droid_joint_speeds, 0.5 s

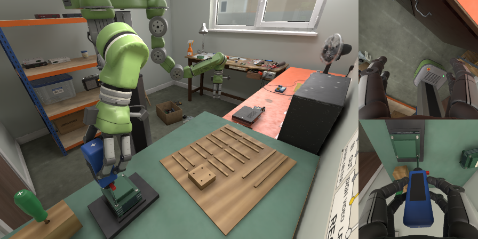R joints 31 45 44 26 109 131 103, 562 -595 1092, -7 -41 -91, 99 -17 0, 34, tips 19 -25 145, 18 25 146, -18 27 145, -18 -25 146. L joints 34 -5 37 80 59 -147 141, 410 424 851, -1 0 -100, 44 -90 0, 126, tips 18 74 147, 18 -74 147, -18 -74 147, -18 74 147. Torso joints 728. Base. Camera 862 -712 1378, -49 69 -54, 83 56 -3

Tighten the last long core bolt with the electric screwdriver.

[0.00, 0.00, 0.00, 0.00, 0.00, 0.00, 0.00, 0.85, 0.000, 0.000, 0.000, 0.000, 0.000, 0.000, 0.000, 0.000, 0.000, 0.000, 0.000, 0.000, 0.00, 0.00, 0.00, 0.00, 0.00, 0.00, 0.00, 0.00, 0.000, 0.000, 0.000, 0.000, 0.000, 0.000, 0.000, 0.000, 0.000, 0.000, 0.000, 0.000, 0.000, 0.000, 0.000, 0.000]
